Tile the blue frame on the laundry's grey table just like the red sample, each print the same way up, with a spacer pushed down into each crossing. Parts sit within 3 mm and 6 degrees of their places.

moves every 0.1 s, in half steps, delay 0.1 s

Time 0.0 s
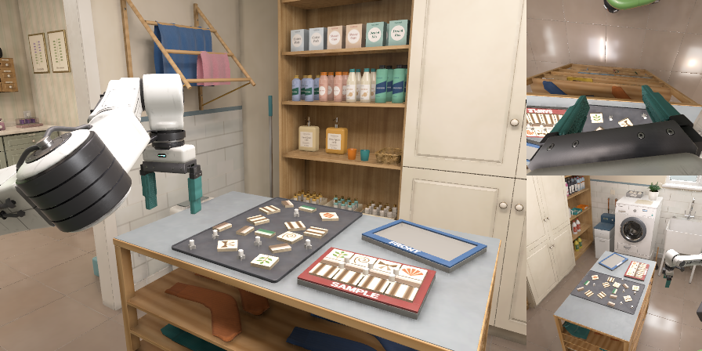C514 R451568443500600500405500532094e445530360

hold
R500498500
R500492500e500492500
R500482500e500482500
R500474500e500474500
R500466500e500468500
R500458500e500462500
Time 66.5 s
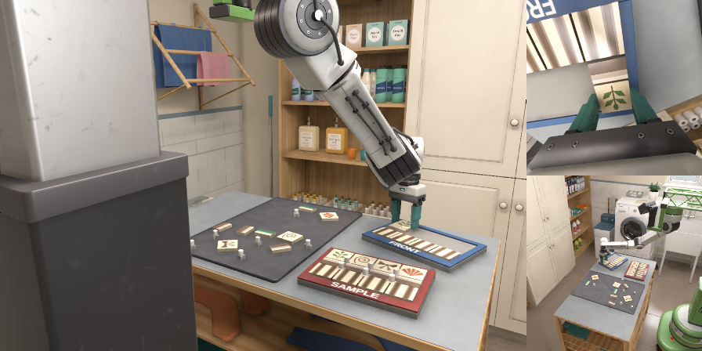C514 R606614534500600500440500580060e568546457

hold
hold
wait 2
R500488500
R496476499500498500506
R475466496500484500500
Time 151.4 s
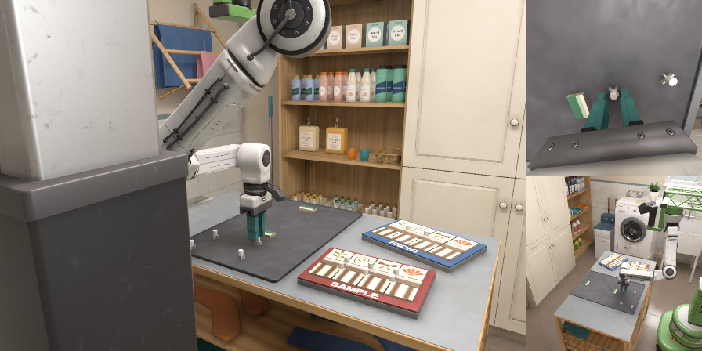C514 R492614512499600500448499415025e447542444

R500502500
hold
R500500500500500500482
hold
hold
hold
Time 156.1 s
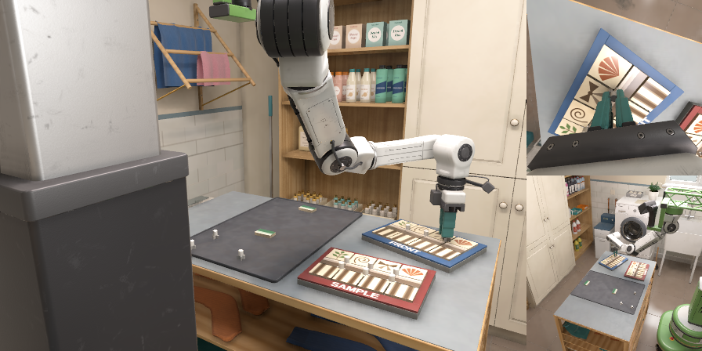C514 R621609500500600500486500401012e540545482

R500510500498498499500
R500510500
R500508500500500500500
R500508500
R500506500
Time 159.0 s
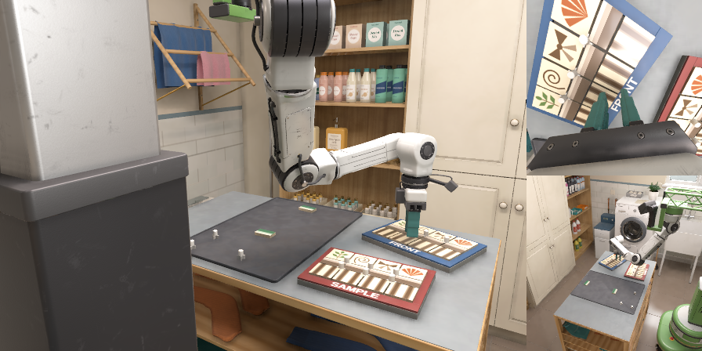C514 R591607498501600500475500403025e510556475

R371500488499514502500e380502470
R368500489499514502500e379490474
R368502489499514502500e380484467
R368500489499516502500e383476462
R368500489499516502500e386466459
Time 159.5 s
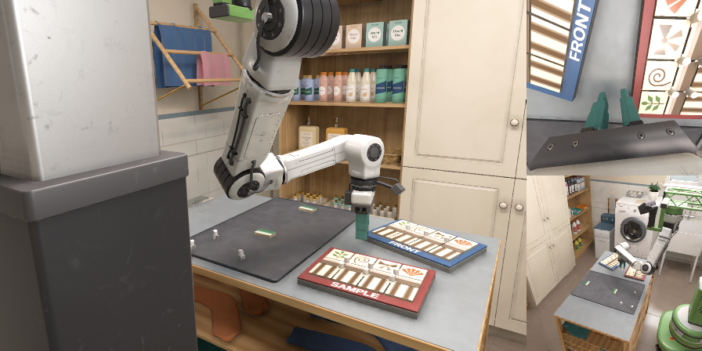C514 R557607495501600501462501408025e478554466

R368500489499514502500e388458456
R368500489499514502500e392450454
R368500489499514502500e401454438
R368500489499514502500
R370500490499514502500e422452424
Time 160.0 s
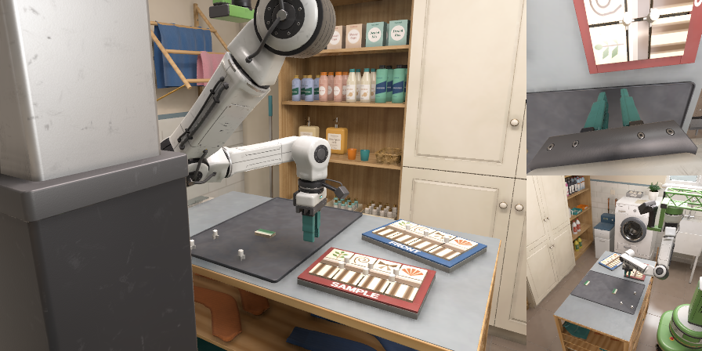C514 R522607493501600501450501413025e450542451

R372500491499516502500e446476399
R376500489499514502500e469496384
R383500489500512500500e485504391
R396502492500512500500e491498416
R413508492499510502500e499502434
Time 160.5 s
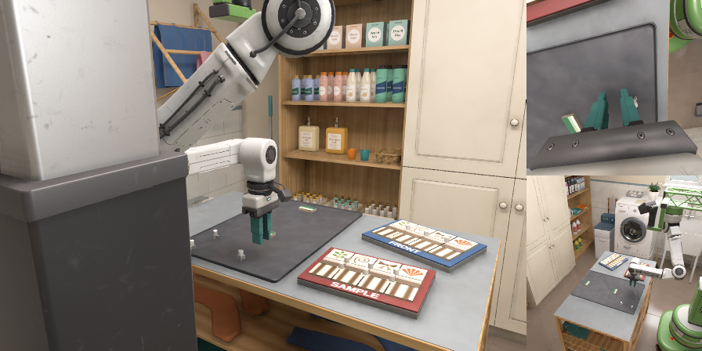C514 R491607491501600500440501420025e441539425

R439516494499506502500e503502460
R462522497500504500500
R483516500
hold
hold
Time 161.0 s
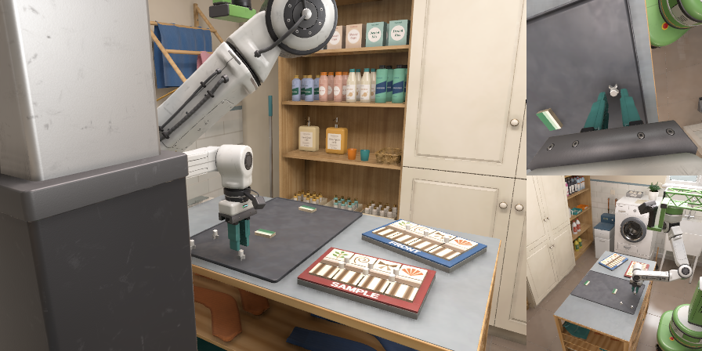C514 R482611490500600500437500423025e441539419

hold
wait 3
R500510500
R501520498
R501522498
R500514500
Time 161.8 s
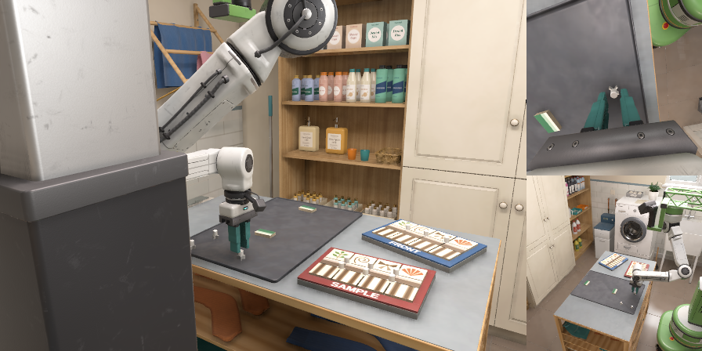C514 R482614490500600500437500422025e442540418

R500508500
hold
hold
R500498500499500502482
hold
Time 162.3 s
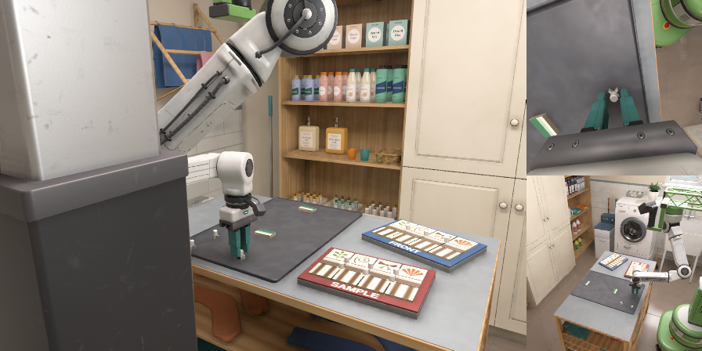C514 R482615490500600500437500422025e443541419

hold
hold
hold
hold
hold
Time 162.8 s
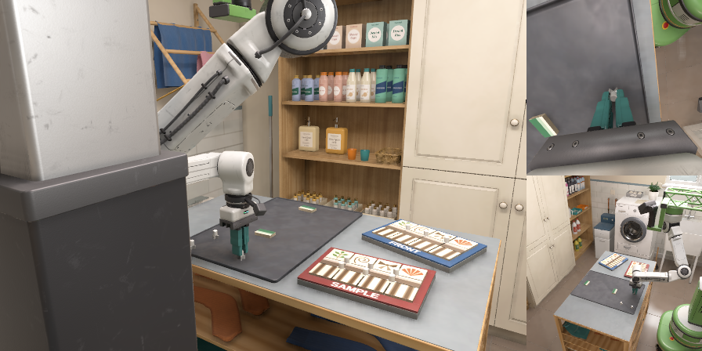C514 R482615490500600499437499422012e443541419

hold
R500480500
R503460500500498500500
R518446503501496498500
R538446509500492500500
R576460519500488500500e520524550
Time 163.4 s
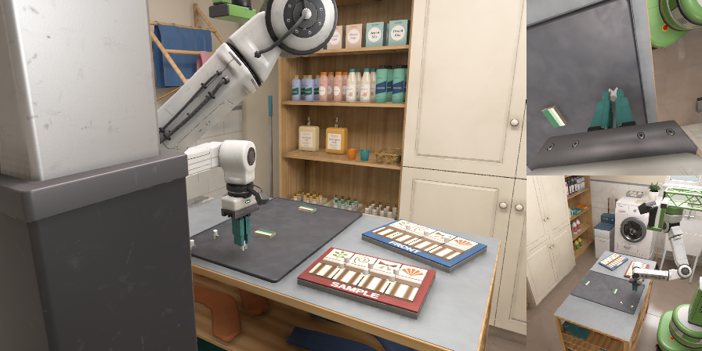C514 R486605491500600500439500420012e442540420

R610480530500484500500e543544572
R629494535500482500500e566556582
R635498534500482500500e581560581
R635500534500484500500e591558579
R635500534500484500500e599552575
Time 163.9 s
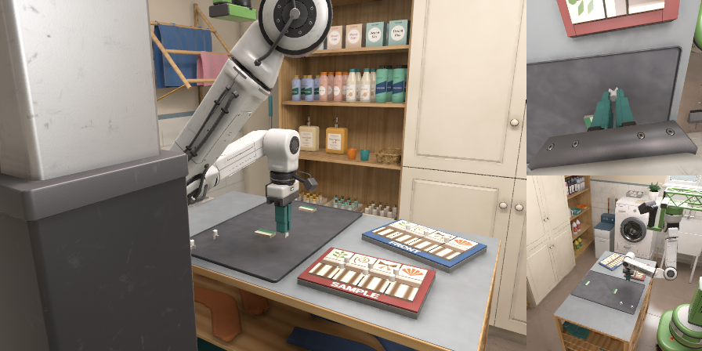C514 R518602499500600499452499412012e460554441

R634500535502482501500e607544568
R632500534503482500500e607534563
R623500533503484500500e607530551
R611500529501486498500e595516549
R610500527501486498500e567488573
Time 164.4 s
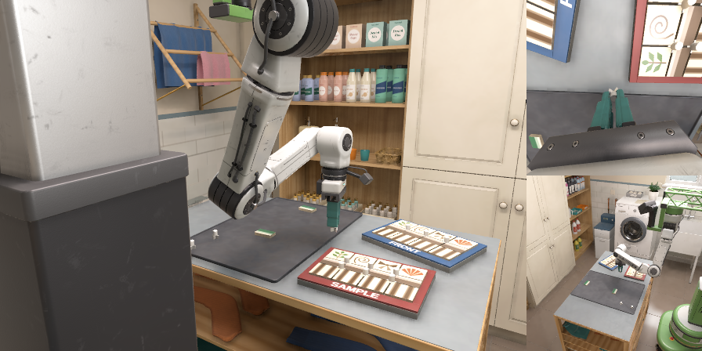C514 R551603507500600499466499406012e488562457

R612500531503486500500e549460602
R616500535503486500500e551444616
R624498535501484498500e574446601
R622498534502484497500e592458574
R610502530502486497500
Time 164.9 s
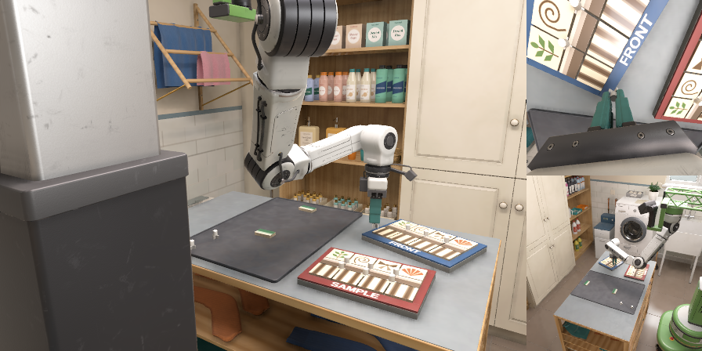C514 R583603514499600499480499402012e507551482

R588510526502488497500
R557522521502492497500
R530528513501496498500
R510518507
hold
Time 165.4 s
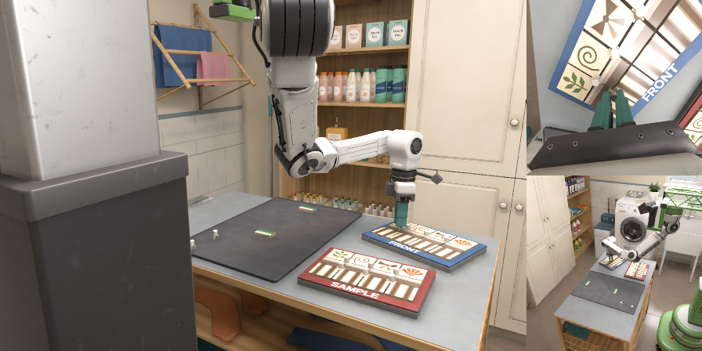C514 R596608518499600499486499401012e520547486

R498498503501500498500
hold
hold
R500500500
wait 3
R500500500
R500504500
R500508500
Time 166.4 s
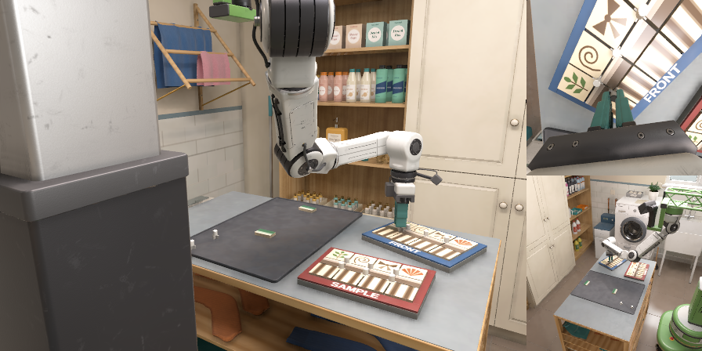C514 R596608518500600500486500401012e520547485

R500510500
R501510498
R501512498
R500500500
hold
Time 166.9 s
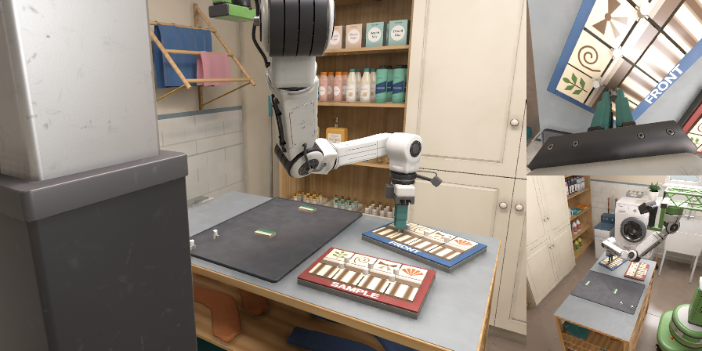C514 R596610518500600500486500401012e520547485

hold
hold
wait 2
R500484497
R500472497502500501500
R500476500
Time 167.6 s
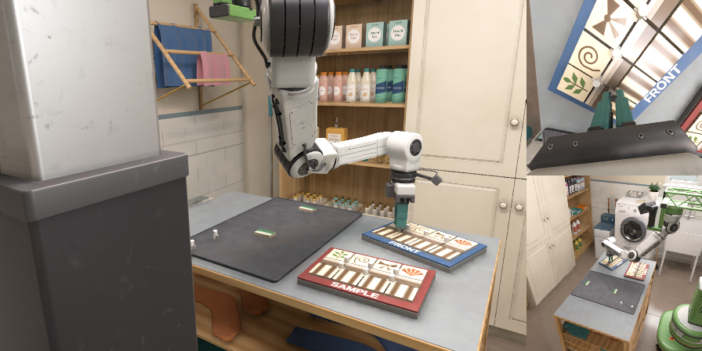C514 R596607518500600500486500401012e519547486

R498490499
R498508499
R500520500
R501518498
hold
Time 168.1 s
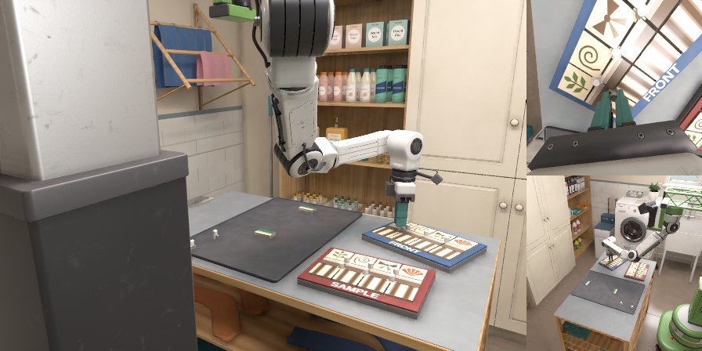C514 R596608518499600500486500401012e520547486

R500500500
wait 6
R500502500
R500504500
R500508500
R500510500
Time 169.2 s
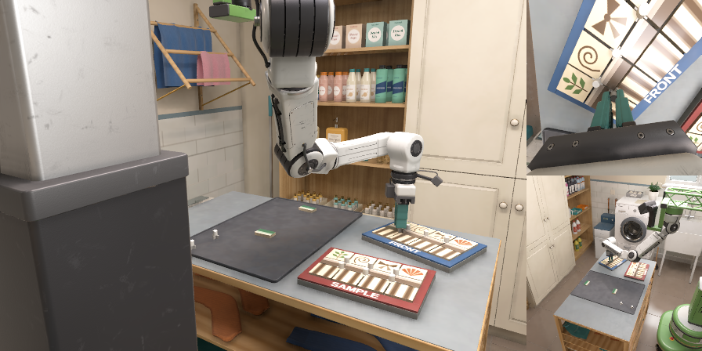C514 R596610518500600500486500401012e520547485

R498510499
R498508499
R500508500
R500510500
R500508500
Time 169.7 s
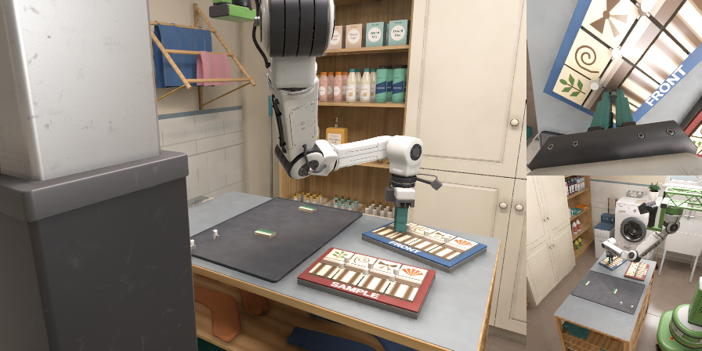C514 R596612518500600500486500401012e520548485

hold
hold
R500504500500500500500
hold
hold
R500500500
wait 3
R500500500500500500510
R500500500500500500506
hold
hold
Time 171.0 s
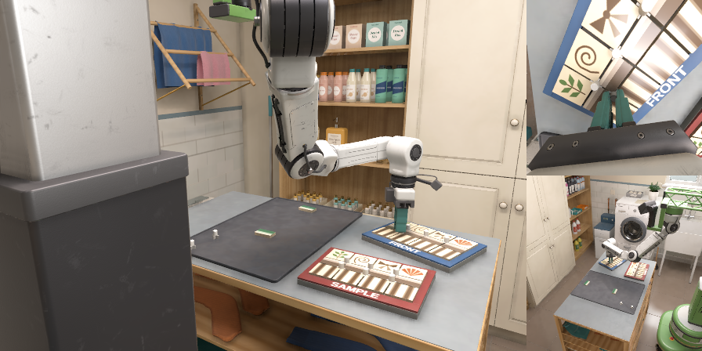C514 R596612518500600500486500401020e520548485

hold
hold
hold
hold
R500486500
R494474501500500500507
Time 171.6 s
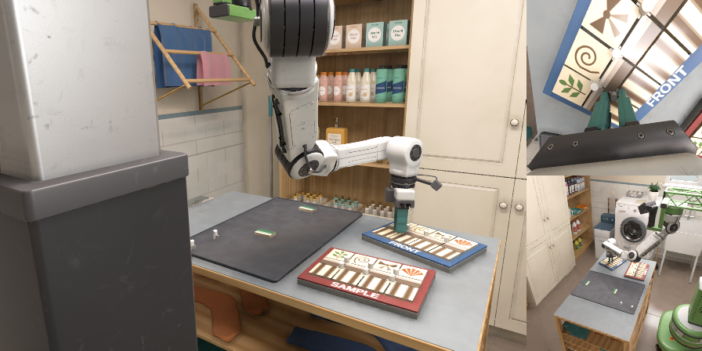C514 R596611518500600500486500401018e520548485

R467474500500498500500
R434484501500494500500
R400492503500490500500
R379496504500486500500
R366500505500486500500
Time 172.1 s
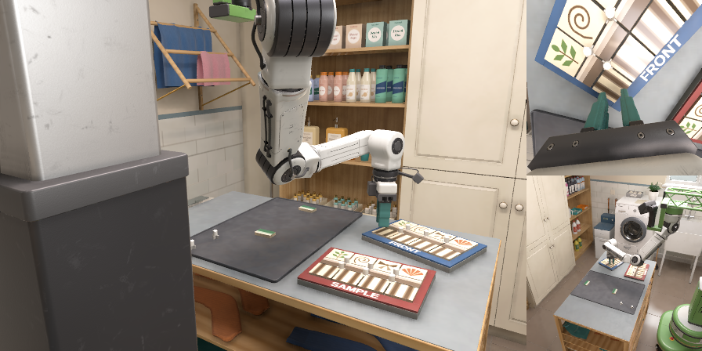C514 R577607519500600501493501400025e503552479

R364500505500486500500
R362500504499486502500
R362500504499484502500
R362500504499484502500
R361500505499486502500
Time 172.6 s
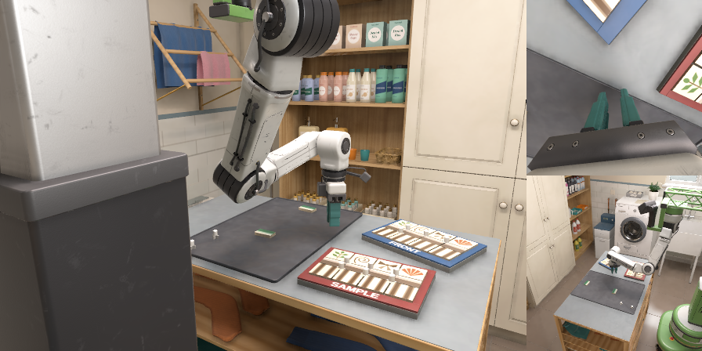C514 R541607521501600501507501400025e481557463

R361500505499486502500
R361500505497486500500
R364500505497486500500e441486455
R362500507499484502500e444482458
R362500504499484502500e450480460
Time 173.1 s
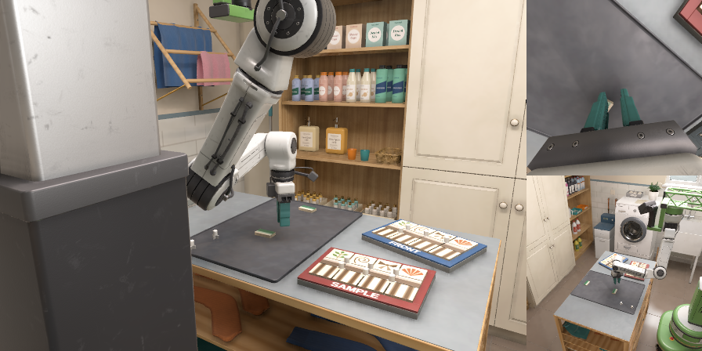C514 R505607523500600500520500402025e465555449

R364500505500486500500e455480464
R366500505500486500500
R371500505500486500500
R386500505500488500500
R405504503500490503500
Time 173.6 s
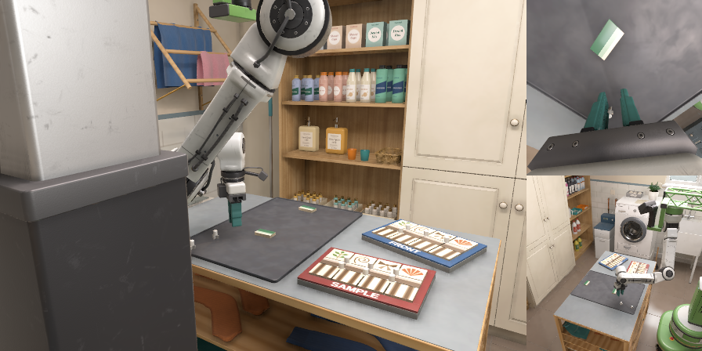C514 R470608524501600500532500405025e455549442

R433514502500494503500
R457522500500496500500
R480516500
hold
hold
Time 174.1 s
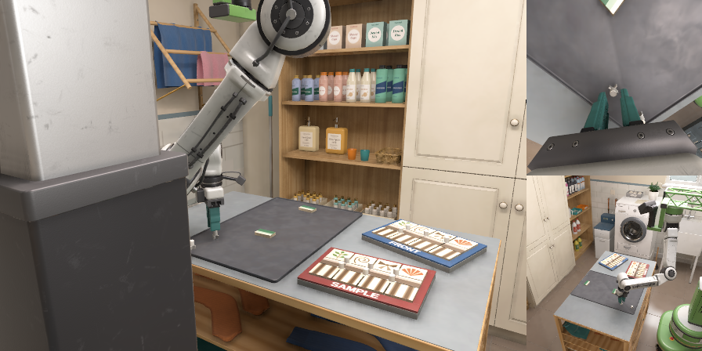C514 R460611525500600500535500406025e453548442

hold
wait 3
R500510500
R500520500
R500522500
R500514500
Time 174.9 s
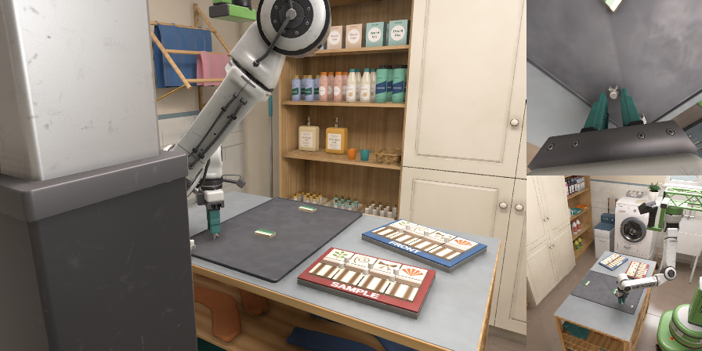C514 R460614525500600500535500406025e454549442

R502508501
hold
hold
R498498499502502501482
hold
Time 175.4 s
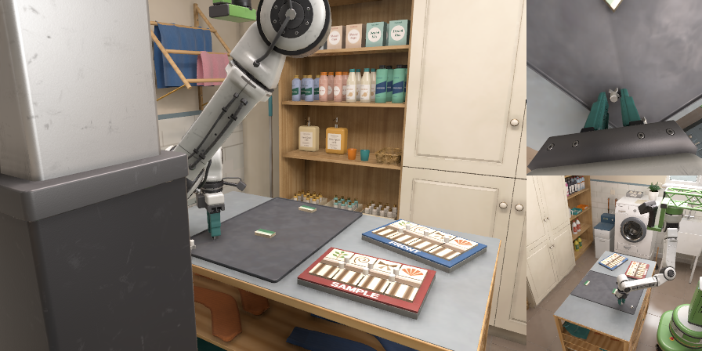C514 R460615525500600500535500406025e454549442

R500500500500500500500
hold
hold
hold
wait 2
R501480498
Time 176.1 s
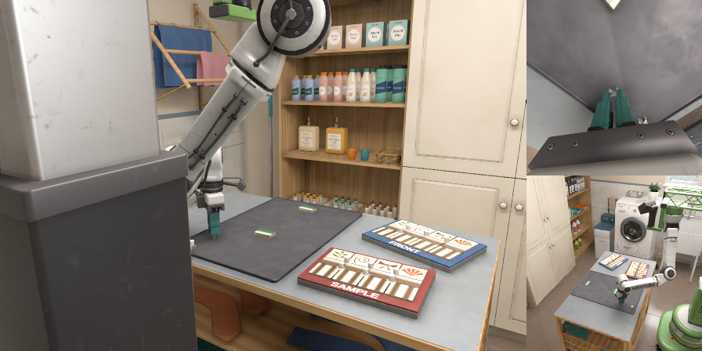C514 R460615525500600500535500406012e454549442

R504460498
R517446498500502500500
R538444496500506500500
R577460491499510502500
R611480486497512500500
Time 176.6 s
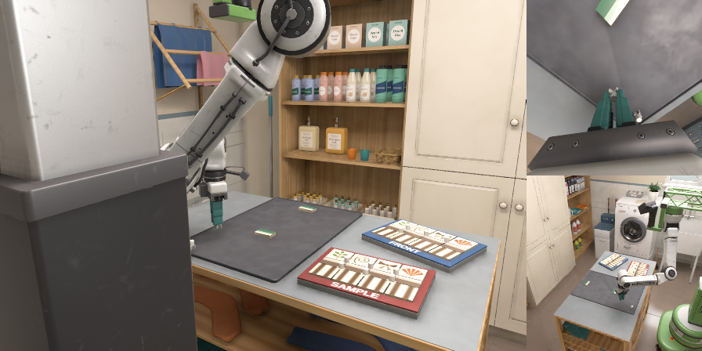C514 R466604524500600501532501405012e453548442

R632494484498512499500
R636498485500512500500
R636500485500512500500e538522526
R638500483498514499500e542518531
R636500482498514499500e549520535
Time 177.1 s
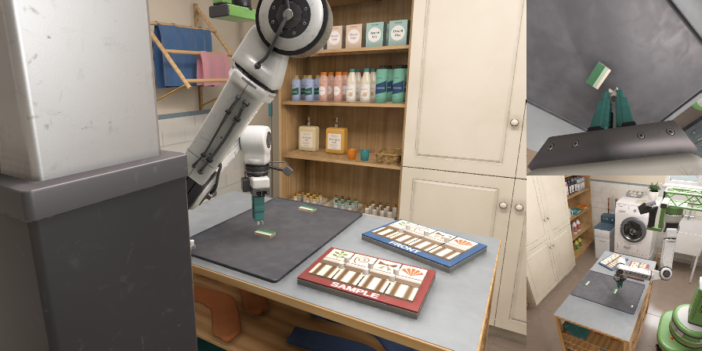C514 R501603520499600500521500402012e463554448

R638500483501512498500e554520538
R636500485501512498500
R636500485500514500500
R636500485500514500500
R635500484501512498500
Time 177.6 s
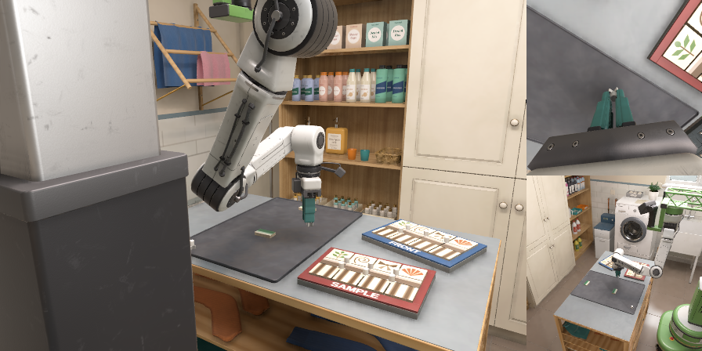C514 R537603515499600500509500400012e480558459

R635500484501512498500e575498554
R636500485501512498500
R636498485501514498500
R636498485501514498500
R634500485501512498500
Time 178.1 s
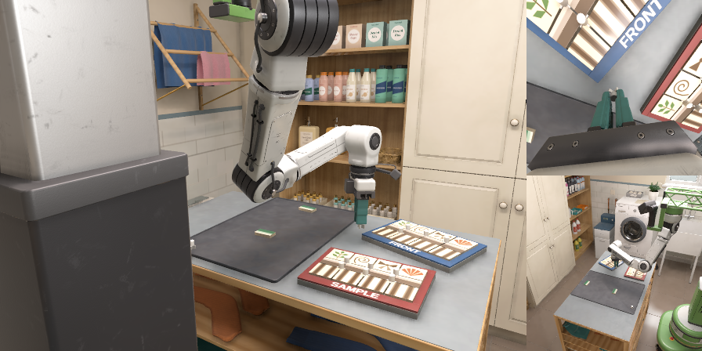C514 R573603510499600500497500400012e503556474

R630500487501512498500
R614504488501510498500
R594510491501508498500
R561522496500506497500
R533530500
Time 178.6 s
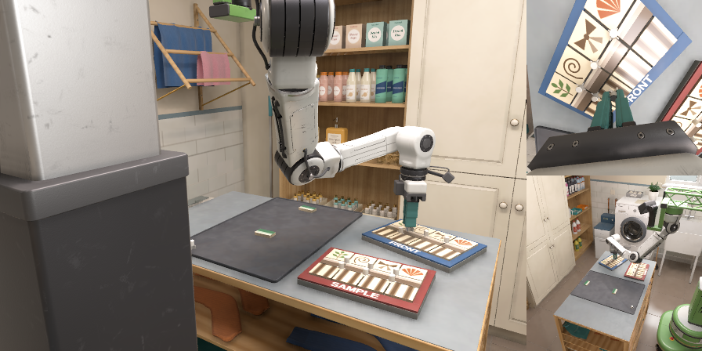C514 R602605506499600500488500401012e524550482

R512522504
hold
R499500502
hold
hold
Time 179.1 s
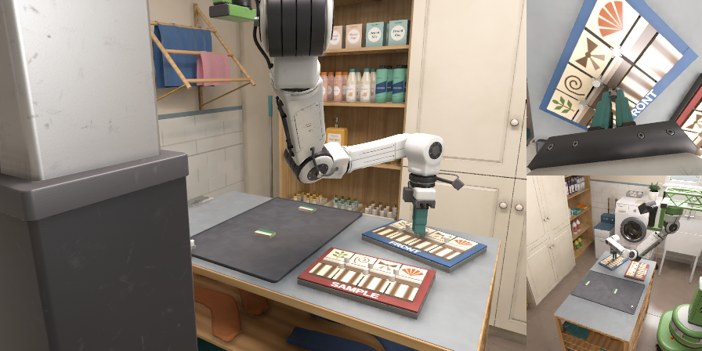C514 R605609506500600500487500401012e525550482

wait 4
R500502500
R500506500
R500508500
R500510500502500501500
R500510500
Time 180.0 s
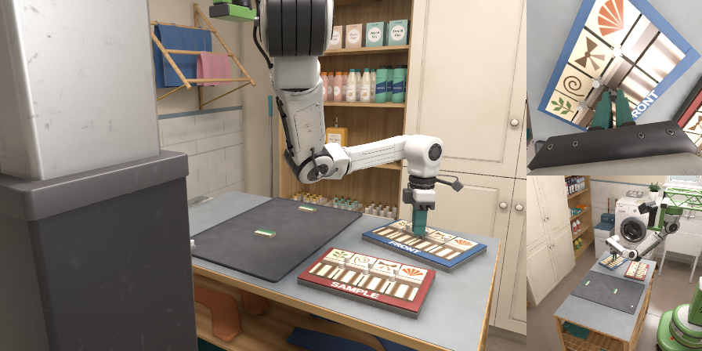C514 R605610506500600500487500401012e526550481

R500510500
R500508500
R500508500
R500506500
R500504500
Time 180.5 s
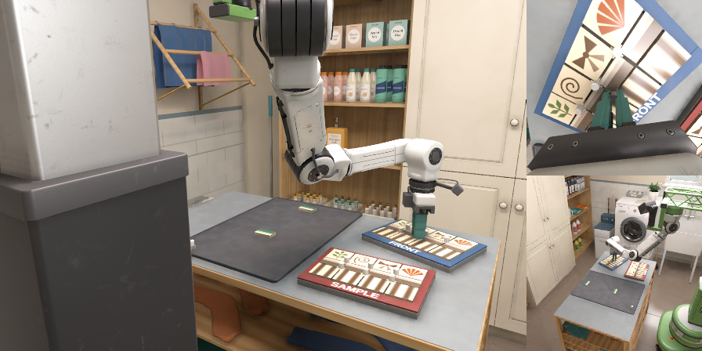C514 R605612506500600500487500401012e526550481

hold
hold
R500500500
hold
hold
hold
R500500500500500500510
R500500500500500500506
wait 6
R500486500
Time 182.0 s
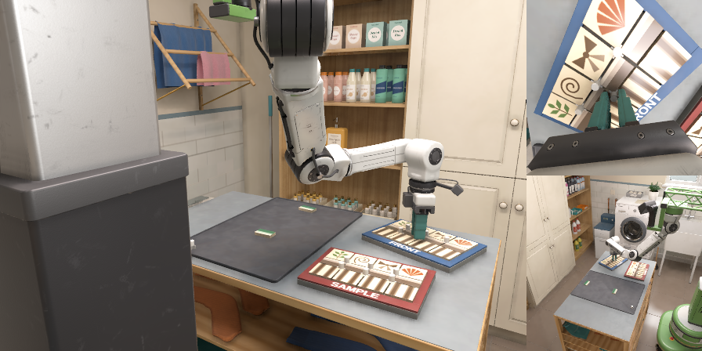C514 R605612506500600500487500401018e526550481

R496474499500500500507
R468474499501498498500
R436482499500494500500
R406490499500488500500
R386498499500486500500
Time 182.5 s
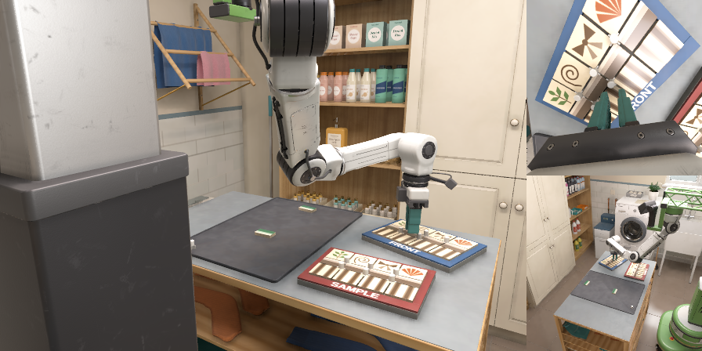C514 R596607506500600501490501400025e515554478

R371500498499484502500
R367500497499482502500
R370500497499482502500
R372500497499484502500
R370500497499484502500e421506435
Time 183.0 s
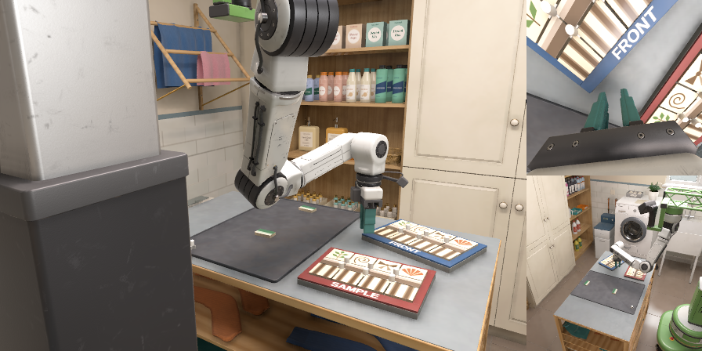C514 R563607506501600501506501400025e491562460

R366500499499484502500e417496440
R363500499499482502500e418488443
R364502498499482502500e422484444
R365502496499484502500e427480445
R366500499499484502500e433476447
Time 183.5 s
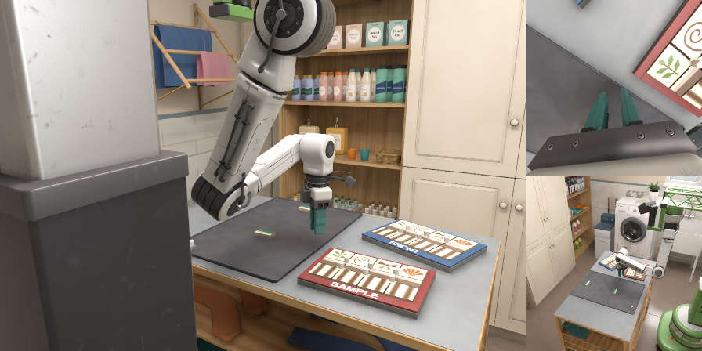C514 R528607507500600501521501402025e469559444

R366500499499482502500e440474447
R366500499497482500500e444472448
R367500497497484500500e452474451
R367500497500484500500e456474455
R367500497500482500500e461474458
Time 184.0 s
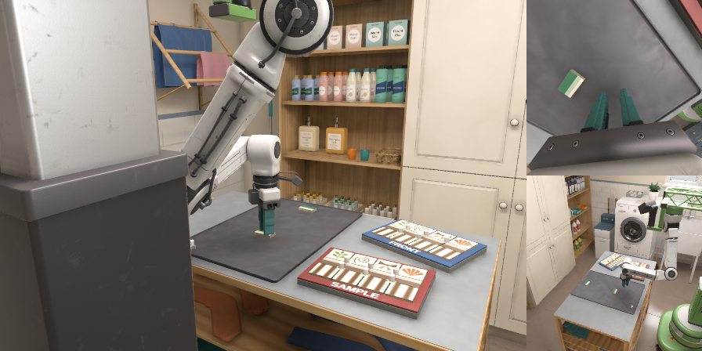C514 R493607507500600500535500406025e455552431

R366498499500482500500e466474465
R371500498500484500500e470476473
R376500499500484503500e474476481
R390502500500486503500e480480487
R408504499500488500500e483484492
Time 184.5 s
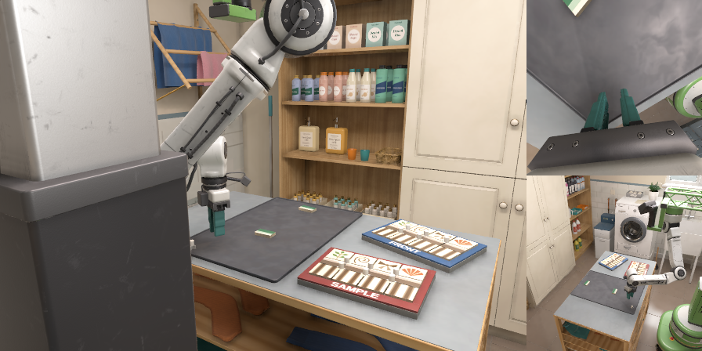C514 R459607507500600500549501413025e447546424

R434514498500492500500
R457520500
R480516500500498500500
hold
hold
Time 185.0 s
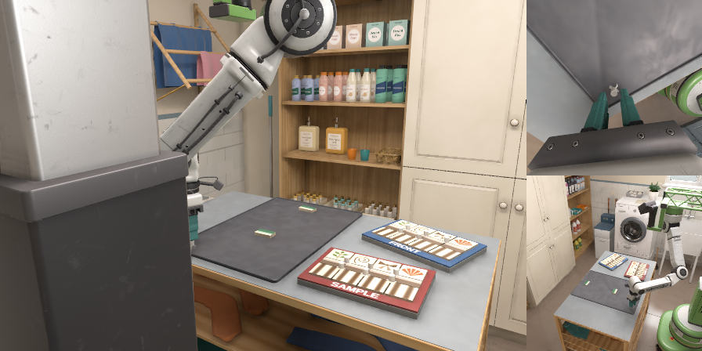C514 R446611507500600500554500416025e446545424

hold
hold
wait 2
R501512498
R503522500500498500500
R503522500
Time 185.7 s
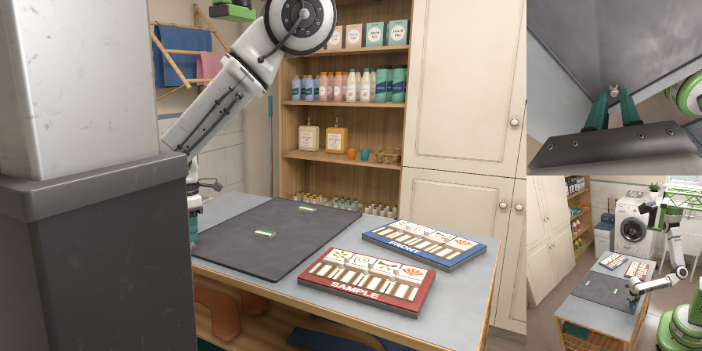C514 R446613507500600500554500416025e447545424

R500514500
hold
R500502500
R502500501500500500482
hold
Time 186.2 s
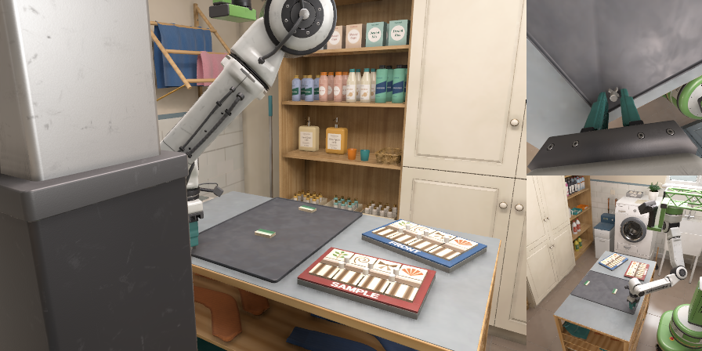C514 R446615507500600500555500416025e448546424

hold
hold
hold
hold
hold
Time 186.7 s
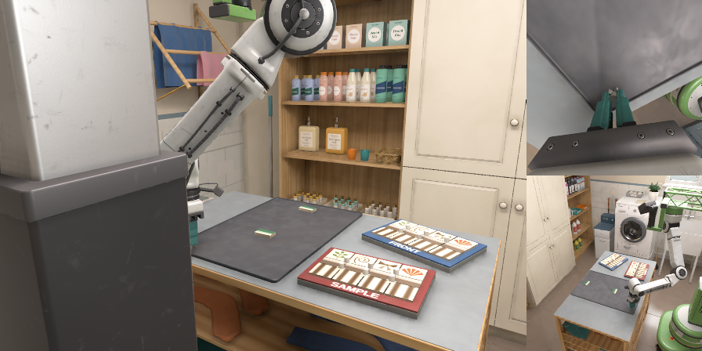C514 R446615507500600500555500416012e448546424

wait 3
R498480499
R501460498
R516446499500504500500
R537446498500508500500
R574460495500510500500
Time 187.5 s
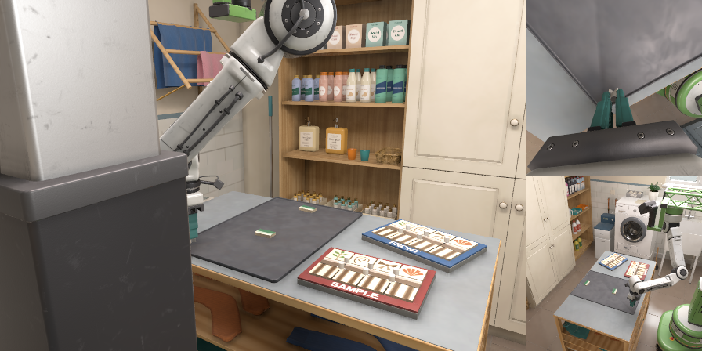C514 R448607507500600500553500415012e446544423

R608480493500512500500e515512504
R629494492500516500500e522520511
R632498491500516500500e526524519
R633500493498516499500e530528527
R633500493498516499500e535526534
